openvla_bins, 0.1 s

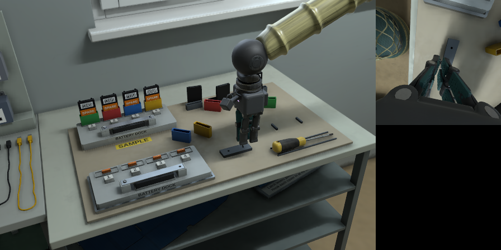R 162 30 1039, 6 84 54, -28 -50 82, 8. Base. Camera 667, -5 -84 -54

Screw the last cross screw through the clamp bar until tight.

122 127 124 128 107 115 0 128 128 128
